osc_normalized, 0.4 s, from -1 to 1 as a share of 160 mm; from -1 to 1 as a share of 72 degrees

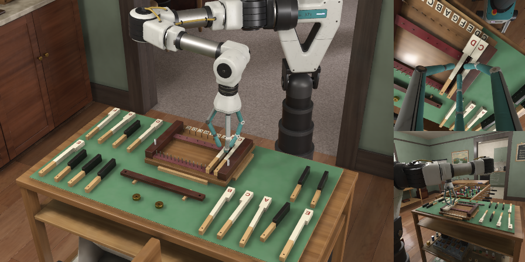R 410 -329 78, -3 -4 -100, 50 87 -5, 26, tips 0 -20 199, 16 10 199, -16 10 199. Base. Camera 1845 -456 1072, -84 2 -54, 4 100 -3

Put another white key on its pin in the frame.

[0.018, 0.009, 0.060, 0.000, 0.000, 0.000, 0.61, 0.000, -0.033, -0.004, 0.033, 0.012, -0.003, -0.023, 0.020, 0.000, 0.000, 0.000, 0.000]
